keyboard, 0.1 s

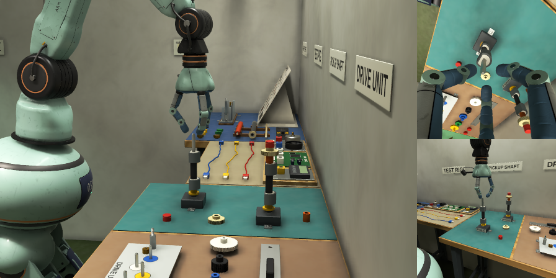R -33 228 1231, 0 100 -1, 99 0 -11, 33, tips 0 -25 146, 21 12 145, -21 12 146. Base. Camera 1230, 0 20 98, 100 0 0

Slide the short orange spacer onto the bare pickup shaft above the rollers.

> d20 w3 e1 x6 thumb 0 2 0 index -1 -1 0 middle 2 -1 0
